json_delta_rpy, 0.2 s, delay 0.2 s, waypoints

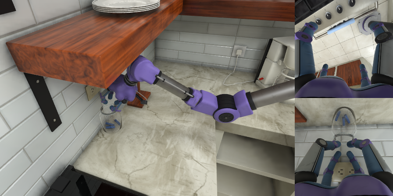R 838 -445 178, 56 -25 -79, 80 42 43, 34, tips 0 -27 179, 27 0 179, 0 27 179, -27 0 179. L 444 406 299, 0 0 -100, 0 -100 0, 195, tips 0 110 179, 110 0 179, 0 -110 179, -110 0 179. Camera 660 270 726, 1 -80 -60, -100 1 -2

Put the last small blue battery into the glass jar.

{"right": {"position": {"x": -71.1, "y": 27.0, "z": 12.7}, "rotation": {"roll": 0.1, "pitch": 0.3, "yaw": 0.0}, "grip": 0.17, "thumb": {"thumb_x": 0.0, "thumb_y": -0.2, "thumb_z": 0.0}, "index": {"index_x": 0.4, "index_y": -0.1, "index_z": 0.2}, "middle": {"middle_x": 0.7, "middle_y": -0.1, "middle_z": -0.2}, "ring": {"ring_x": -0.3, "ring_y": 0.5, "ring_z": 0.5}}, "left": {"position": {"x": -0.2, "y": -0.1, "z": 0.1}}}
